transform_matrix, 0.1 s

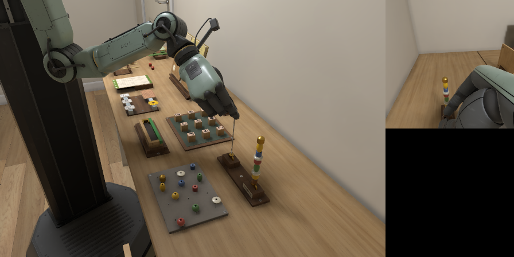R 569 267 178, 38 47 -80, 78 -63 0, 1, tips 20 42 149, 22 70 151, 8 54 78, -14 51 70. Camera 979 -216 528, -64 55 -54, 65 76 0
matrix: 0.503 0.778 0.377 0.569 0.623 -0.629 0.465 0.267 0.599 0.001 -0.801 0.178; gripper: 0.001; thumb: 0.020 0.042 0.149; index: 0.022 0.070 0.151; middle: 0.008 0.054 0.078; ring: -0.014 0.051 0.070

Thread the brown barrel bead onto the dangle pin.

matrix: 0.503 0.778 0.378 0.569 0.623 -0.629 0.465 0.267 0.599 0.001 -0.801 0.161; gripper: 0.000; thumb: 0.021 0.047 0.147; index: 0.022 0.065 0.149
